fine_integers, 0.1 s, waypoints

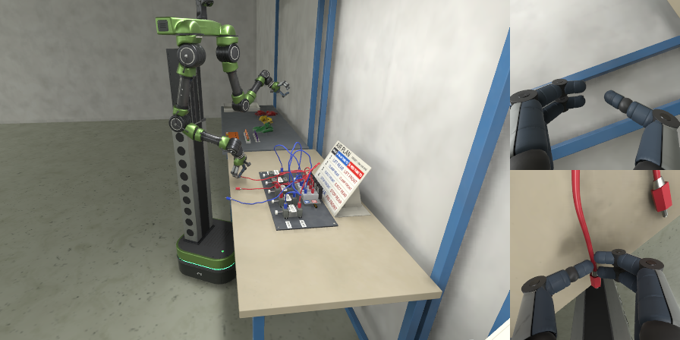R 289 -126 35, -11 -1 -99, -28 -96 4, 2, tips 0 -11 129, 12 7 131, -12 9 130. L 407 609 462, 97 -18 -16, -7 41 -91, 23, tips 0 21 130, 12 -20 130, -12 -20 131. Base. Camera 956 -1629 804, -32 86 -40, 94 35 0
28888,-12633,3542,30774,-4392,-1659,191,0,-1080,12875,1152,713,13066,-1151,930,12989,40672,60931,46246,-8668,16237,-9800,2350,0,2082,12954,1151,-1982,13043,-1151,-1974,13076,0,0,0

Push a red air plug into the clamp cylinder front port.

29356,-12460,5542,31304,-3789,177,0,0,-480,12575,1151,160,12764,-1151,530,12789,40674,60936,46247,-8671,16237,-9802,2376,0,2153,12929,1151,-1994,13036,-1151,-1986,13069,-2,25,-4
